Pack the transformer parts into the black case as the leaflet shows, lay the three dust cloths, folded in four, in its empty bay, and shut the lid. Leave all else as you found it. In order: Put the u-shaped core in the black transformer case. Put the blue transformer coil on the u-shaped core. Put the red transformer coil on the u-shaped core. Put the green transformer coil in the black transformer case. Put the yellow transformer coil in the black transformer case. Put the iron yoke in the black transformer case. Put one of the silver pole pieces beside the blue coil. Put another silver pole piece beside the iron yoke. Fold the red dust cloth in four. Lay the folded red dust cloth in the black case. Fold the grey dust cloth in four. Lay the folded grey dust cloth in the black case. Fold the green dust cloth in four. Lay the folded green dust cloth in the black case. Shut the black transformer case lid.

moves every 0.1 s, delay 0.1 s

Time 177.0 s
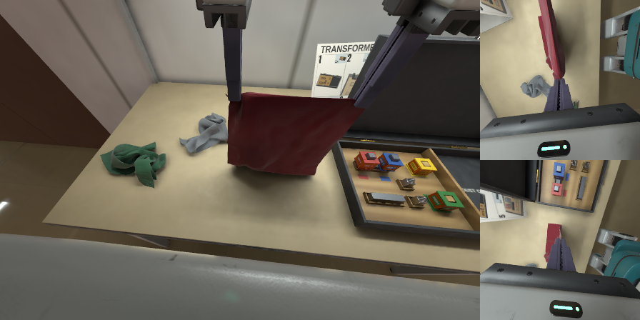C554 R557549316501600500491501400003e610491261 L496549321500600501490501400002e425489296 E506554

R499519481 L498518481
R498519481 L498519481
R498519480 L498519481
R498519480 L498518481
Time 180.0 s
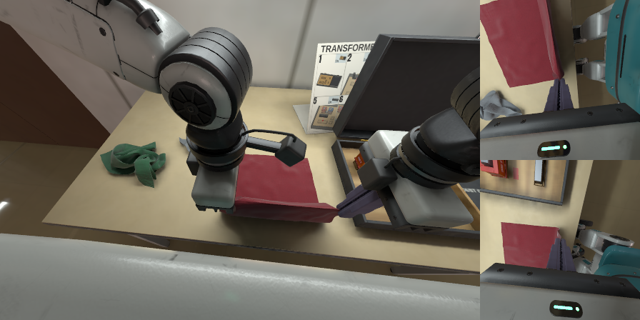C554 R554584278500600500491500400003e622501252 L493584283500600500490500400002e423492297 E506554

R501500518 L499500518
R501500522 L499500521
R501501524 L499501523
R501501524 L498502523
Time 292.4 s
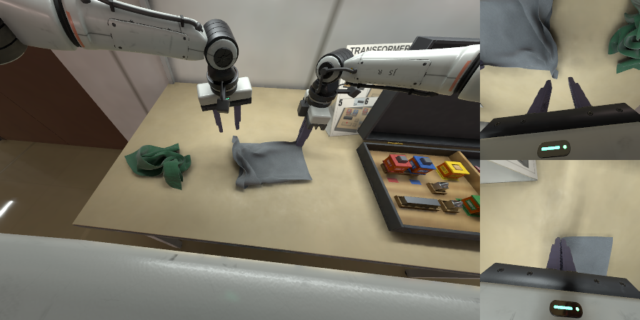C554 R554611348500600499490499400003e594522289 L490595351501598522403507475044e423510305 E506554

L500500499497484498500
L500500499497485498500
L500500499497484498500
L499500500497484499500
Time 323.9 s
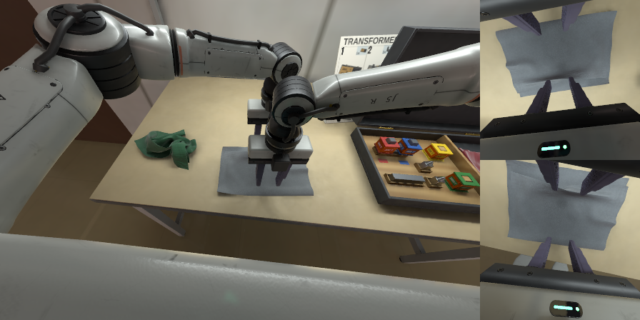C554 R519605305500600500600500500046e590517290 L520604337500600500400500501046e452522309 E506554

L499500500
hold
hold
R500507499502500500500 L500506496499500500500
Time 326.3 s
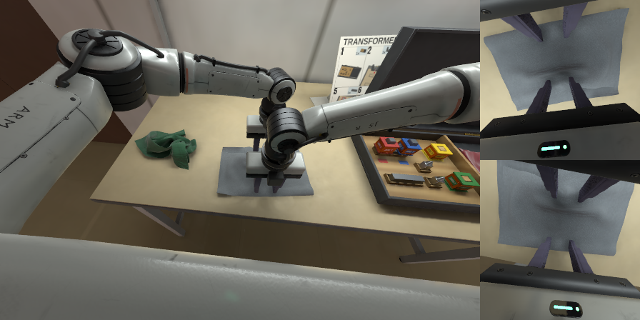C554 R519615305500600506600500498046e589521292 L520615333499600497400499502046e452528309 E506554

hold
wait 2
R500503500500500500493 L500505500499500499493
hold
hold
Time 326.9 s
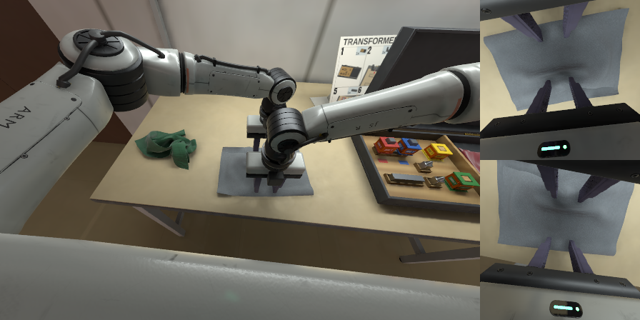C554 R519615305500600507600500498039e589521292 L520615333499600497400499502039e453528309 E506554

R501503500499500500493 L500504500500500499493
hold
R501503501500500500493 L501505500499500499493
hold
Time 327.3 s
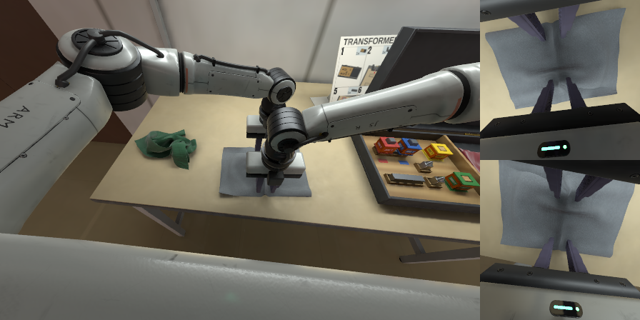C554 R519615305500600506600500498025e589522292 L519615333499600497400499502026e452528309 E506554

R501503500500500500493 L501504499500501499493
hold
R501503500500500500493 L501505500499500500493
L501504500
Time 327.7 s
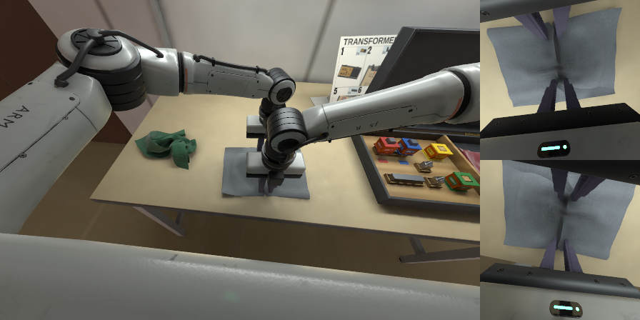C554 R519615305500600506600500498012e589522292 L520615333499600497400499502013e453528309 E506554

R501503501500500500496 L501504499499500499495
hold
R500503500500501500497 L500504500500500499497
hold
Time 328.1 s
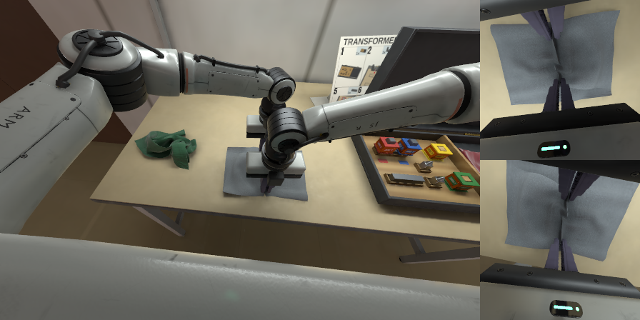C554 R519615305500600507600500498002e589522292 L520615333500600497400500502002e452528309 E506554

R501503500
hold
R501503500499500500497 L501504500499500500497
hold
hold
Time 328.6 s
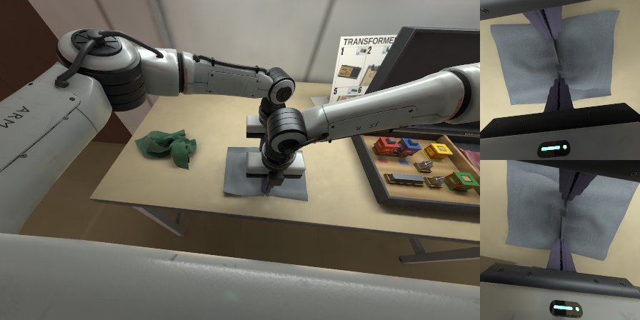C554 R519615305500600506600500498002e589522292 L520615333499600496400500502002e453528309 E506554

hold
L500505500
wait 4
R501495500500500499500 L501496499
R501487501 L501488499
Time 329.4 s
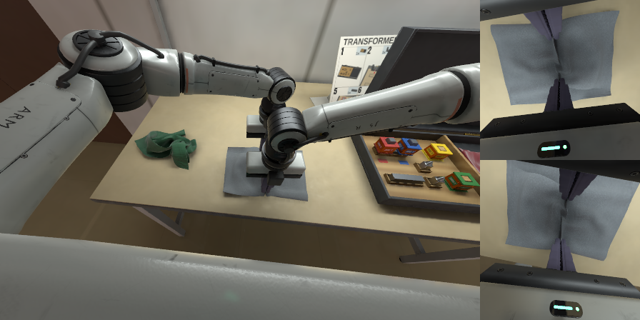C554 R519614305500600506600500498002e589521292 L520615333500600496400500502002e452528309 E506554

R500482501 L500482500
R500480500 L499481499
R500480500 L500482499
R500483500500499499500 L501483500
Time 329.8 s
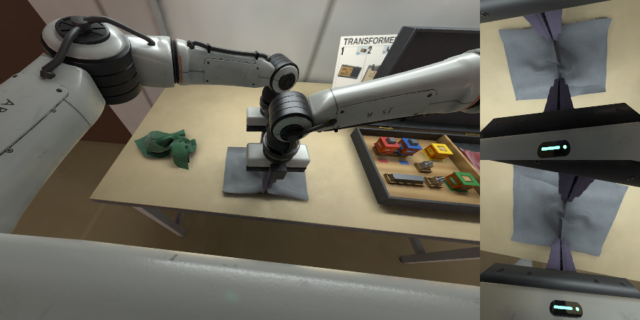C554 R519606305501600506600500498002e590517290 L520606333500600496400500502002e451524309 E506554

R500490500 L500489500
hold
L500500500500501500500
hold
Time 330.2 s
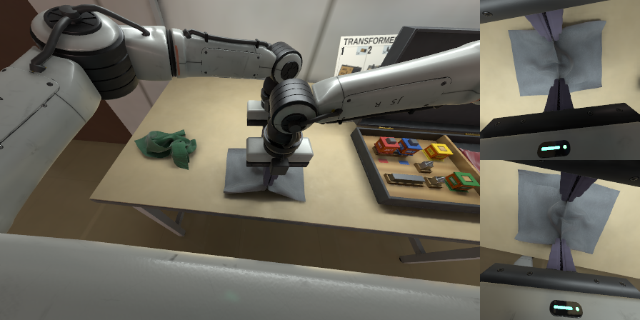C554 R519603305501600506600499499002e590515290 L520604333500600496400500502002e451523309 E506554

R500500500
hold
R500502500 L500502500
R500509500 L500510500e502502500
R499518500500501501500 L500518501500499500500
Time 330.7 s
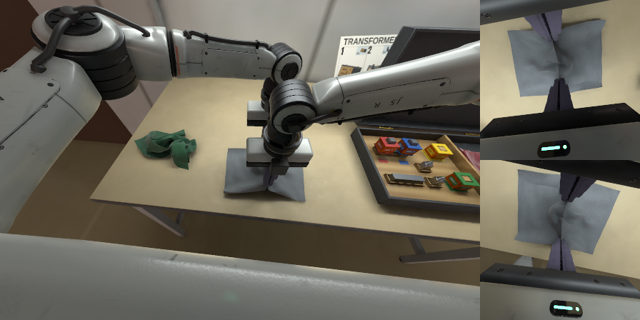C554 R519605305501600506600499499002e589516290 L520605333500600496400500503002e451523309 E506554

R499522500 L500521501
R500520500 L500519500
R500512500 L500512500
hold
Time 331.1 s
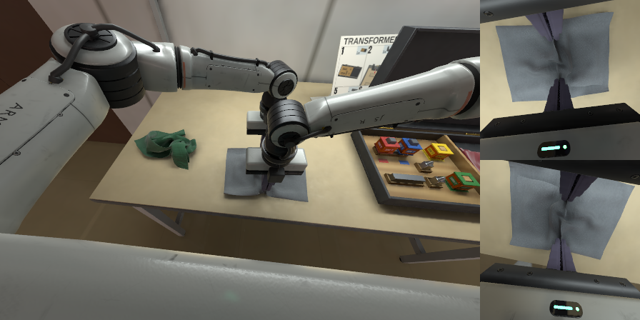C554 R519613305501600506600500498002e589521291 L520613333500600496400500502002e452527309 E506554

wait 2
L500500500500500500540
R500500500499500500500 L500500500500500500540
L500500500500500500540
L500500500500500500540
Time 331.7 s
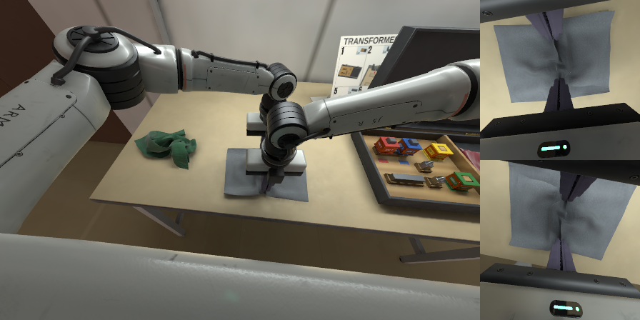C554 R519613305501600505600500498002e589521292 L520613333500600496400500502003e452527309 E506554

L500500500500500500534
hold
hold
hold
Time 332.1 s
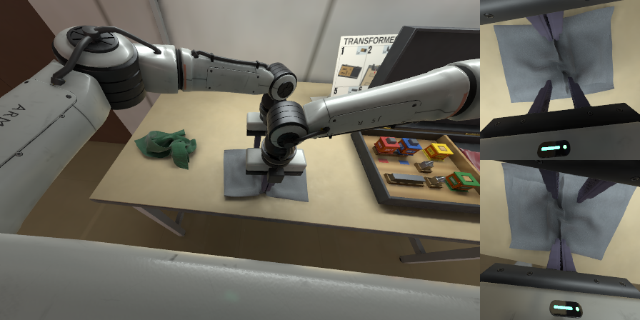C554 R519613305501600505600500498002e589521292 L520613333500600496400500502042e452527309 E506554

hold
hold
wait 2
L500495501500500500518
L500490502
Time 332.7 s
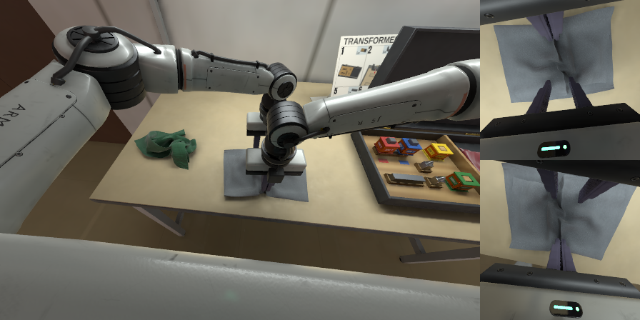C554 R519613305501600505600500498002e589521292 L520612333500600496400500502046e452527309 E506554

L501487507501501500500
L502488513502502500500
L503493518502502499500
L503498520502502500500e509501498
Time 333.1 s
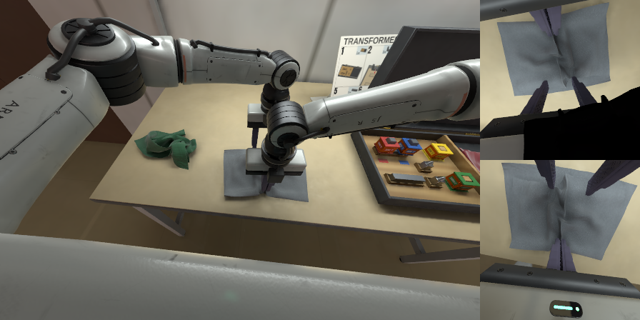C554 R519613305501600505600500498002e589521292 L520607338500600498400500504064e453526309 E506554

L502500517501502500500e510501498
L501500511
L501500506
L501500502501500500500
